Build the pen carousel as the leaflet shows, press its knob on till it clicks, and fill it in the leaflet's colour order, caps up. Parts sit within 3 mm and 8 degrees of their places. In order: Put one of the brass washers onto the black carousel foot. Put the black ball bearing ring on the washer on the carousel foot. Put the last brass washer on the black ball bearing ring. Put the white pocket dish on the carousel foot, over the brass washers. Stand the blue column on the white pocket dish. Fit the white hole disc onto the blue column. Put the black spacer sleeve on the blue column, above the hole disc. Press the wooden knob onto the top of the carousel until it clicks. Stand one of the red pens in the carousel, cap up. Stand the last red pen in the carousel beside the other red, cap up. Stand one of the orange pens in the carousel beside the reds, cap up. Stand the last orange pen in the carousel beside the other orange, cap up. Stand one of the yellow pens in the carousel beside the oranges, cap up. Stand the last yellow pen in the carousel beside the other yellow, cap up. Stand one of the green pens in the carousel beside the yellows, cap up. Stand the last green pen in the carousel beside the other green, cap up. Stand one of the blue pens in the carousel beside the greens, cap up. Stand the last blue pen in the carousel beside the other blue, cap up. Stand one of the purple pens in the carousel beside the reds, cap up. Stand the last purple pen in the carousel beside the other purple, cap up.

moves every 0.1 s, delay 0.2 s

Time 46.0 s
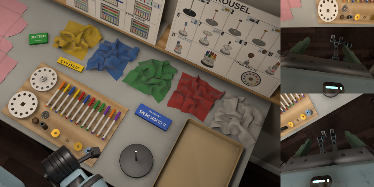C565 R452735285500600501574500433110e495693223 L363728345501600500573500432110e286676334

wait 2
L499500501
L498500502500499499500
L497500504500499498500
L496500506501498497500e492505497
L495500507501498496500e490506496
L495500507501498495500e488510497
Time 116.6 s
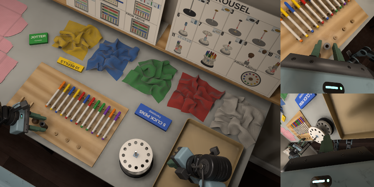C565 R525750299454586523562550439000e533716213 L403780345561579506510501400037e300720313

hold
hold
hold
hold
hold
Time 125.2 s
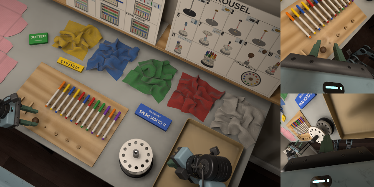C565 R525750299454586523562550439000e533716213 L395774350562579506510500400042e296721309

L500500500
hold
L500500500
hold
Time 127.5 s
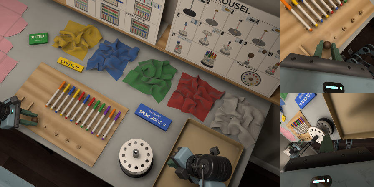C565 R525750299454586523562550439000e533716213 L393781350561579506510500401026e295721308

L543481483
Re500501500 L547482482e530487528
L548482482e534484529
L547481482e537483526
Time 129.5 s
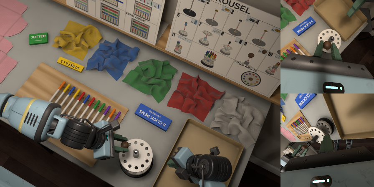C565 R525750299454586523562550439000e533717213 L489743314561579506510500401026e382693330

hold
L500500500
hold
hold
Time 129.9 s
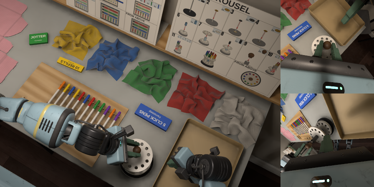C565 R525750299454586523562550439000e533717213 L497744311561579507511500401026e390694328

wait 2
L498501500
L496502501
Le498497500
L499501501
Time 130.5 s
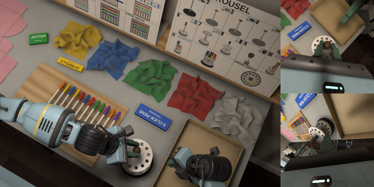C565 R525750299454586523562550439000e533717213 L497744311561579507511500401026e390694328

L500503500
L500506500
L500506500
L500505500
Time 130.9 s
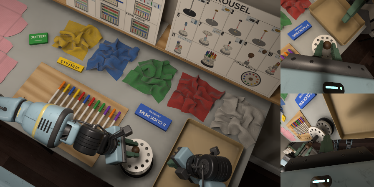C565 R525750299454586523562550439000e533717213 L496745311561579507511500401026e389694328

L500504499
hold
hold
hold
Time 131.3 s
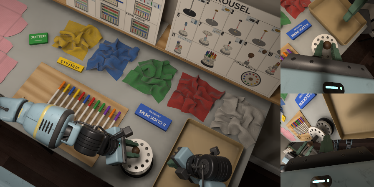C565 R525750299454586523562550439000e533717213 L496747311561579507511500401026e389695328

L499503500
L499506500
L500508500
L500509500
hold
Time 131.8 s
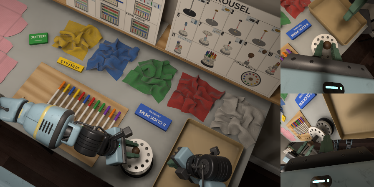C565 R525750299454586523562550439000e533717213 L496748311562578507511500401026e389695328

L499508499
hold
hold
L499506500
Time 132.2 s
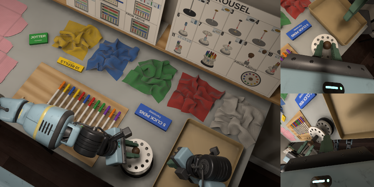C565 R525750299454586523562550439000e533717213 L496748312562578507511501401026e389695328

L499503500
L499500500
L499498499
hold
hold
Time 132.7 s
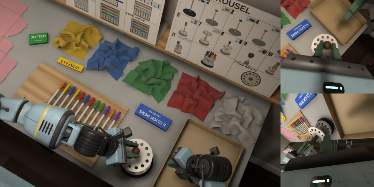C565 R525750299454586523561550439000e533717213 L496748312562578507511501401026e389695328

hold
L499497500499500500516
hold
L499498500500500500500
hold
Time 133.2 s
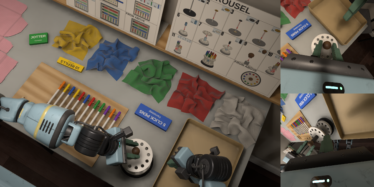C565 R525750299454586523562550439000e533717213 L496747311561579506510500401039e389695328

hold
hold
L497495500
L494489500
L488482500e488487500
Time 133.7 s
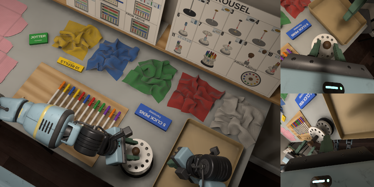C565 R525750299454586523562550439000e533717213 L496747311561579507510500401042e389695328

L482478501500498502473
L475483506500495505500
L470494513499491508500
L464506519497487512500
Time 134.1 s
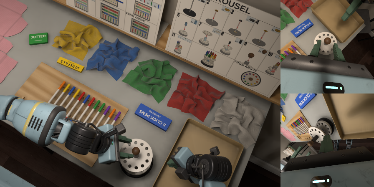C565 R525750299454586523561550439000e533717213 L490739312560580508513500401033e384690328

L460514524496485515500e485493501
L457518527495483517500
L457518526495483517500
L456519526494483516500
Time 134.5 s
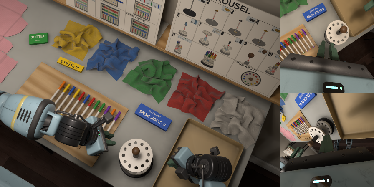C565 R525750299454586523562550439000e533717213 L473742320542590513532500405015e377687329

L456519527492482515500e486504504
L457519527491482515500
L457518526490483515500
L457519525489483514500
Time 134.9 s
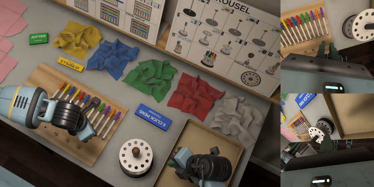C565 R525750299454586523561550439000e533717213 L454750332517598511556500417015e370688331

L457518526489482513500e485511505
L457518526488482512500e486510504
L458518525487483511500
L457519525486483510500
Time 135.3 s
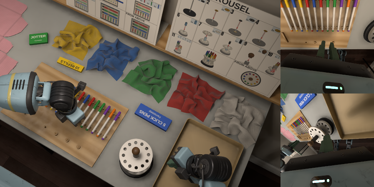C565 R525750299454586523562550439000e533717213 L435758343496600495575500434015e364693334

L458518525486483509500
L459519525486483509500
L461520523485483508500e494519503
L470523517487485506500e500517503
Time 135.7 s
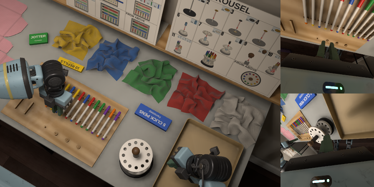C565 R525750299454586523562550439000e533717213 L417767353486595471590499456015e357701336

L481523511490489504500
L491515505495494502500
hold
L500500500
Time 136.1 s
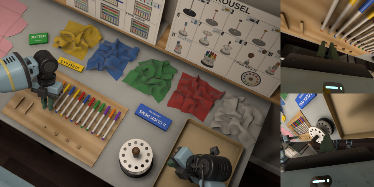C565 R525750299454586523562550439000e533716213 L405776360487587452597500475015e357709337

hold
B501501499
B505504490
B513509473
B522515455
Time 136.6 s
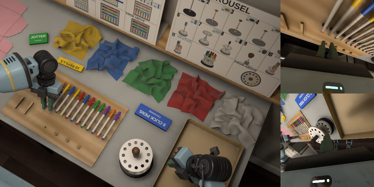C565 R525750299454586523561550439000e533716213 L405776360487587452597500475015e357710337

B528519443
B530520440
B528518445
L500499499 B522514456
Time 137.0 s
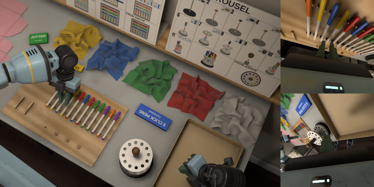C565 R537750293457586529554550432000e534716206 L425776368482587454593500464015e374710351

B513509473
hold
hold
hold
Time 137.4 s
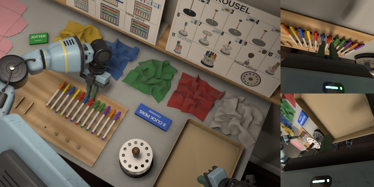C565 R549751286461586534544550425000e535717199 L449777375475587457587501451015e396710365

hold
hold
hold
hold
